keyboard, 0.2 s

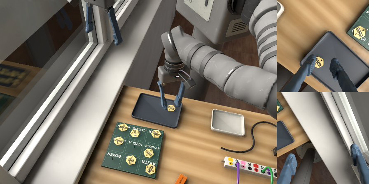R -127 444 692, 0 100 0, -82 0 57, 124. L 121 631 523, 3 99 -13, -97 0 -25, 34. Camera 1532, 0 74 68, 100 0 0

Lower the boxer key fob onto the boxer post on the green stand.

L> d4 f14 w6 q4
